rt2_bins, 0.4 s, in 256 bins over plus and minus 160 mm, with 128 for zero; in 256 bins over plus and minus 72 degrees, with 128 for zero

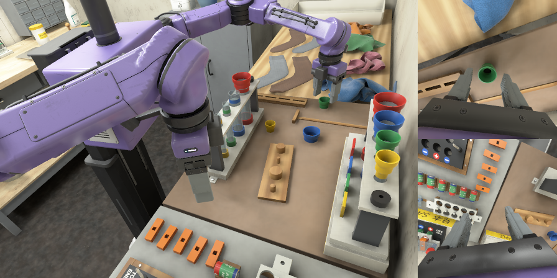R 411 -314 236, 0 0 -100, -38 93 0, 67. L 613 273 48, -1 0 -100, 79 -61 -1, 56. Base. Camera 579 -599 583, -35 70 -63, 93 32 -16

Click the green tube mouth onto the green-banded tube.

0 128 128 128 128 128 128 73 128 128 116 128 128 128 103 128 128 128
